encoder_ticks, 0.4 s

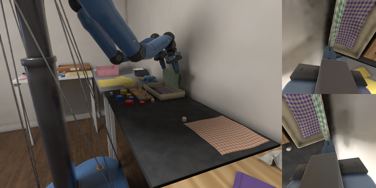R joints -32 40 68 -10 -90 -60, 644 88 946, 34 0 -94, 94 0 34, 2. L joints 8 26 91 2 -97 -97, 644 281 944, 34 0 -94, -94 0 -34, 2. Torso joints 687. Base. Camera 63 -839 1151, 31 89 -32, 94 -33 -1
1685,2499,2822,1929,1020,1369,2,2134,2344,3089,2076,939,949,2,687,0,0,2048

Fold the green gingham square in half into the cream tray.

1676,2516,2737,1926,1087,1390,1,2150,2339,3041,2080,993,931,0,687,0,0,2048
